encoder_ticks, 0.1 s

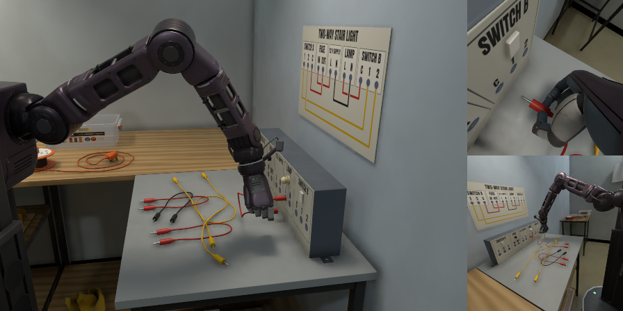R joints 6 125 -77 98 -69 32 -28, 131 -634 867, 43 -17 -89, -90 -20 -40, 2, tips 15 28 90, 15 47 91, 6 38 52, -9 36 47, -18 35 42. Torso joints 602. Base. Camera -723 -618 1309, 94 8 -32, 8 -100 0
2121,3473,1170,3168,1267,2411,1727,2,15,28,90,15,47,91,6,38,52,-9,36,47,-18,35,42,602,0,0,2048

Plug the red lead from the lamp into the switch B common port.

2134,3452,1161,3142,1266,2405,1696,0,17,44,81,19,32,82,6,38,53,-9,35,47,-18,35,42,602,0,0,2048
